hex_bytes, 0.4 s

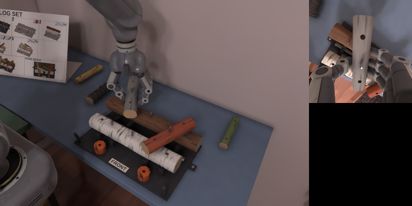R -61 491 632, 6 100 1, 100 -6 0, 36, tips 0 -31 175, 30 29 177, 0 29 177, -30 29 177. Base. Camera 640, 2 64 77, 100 -3 0

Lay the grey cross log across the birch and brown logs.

6D85BE8D18097D8A87DBB800800800800800800800800800800800800800800800
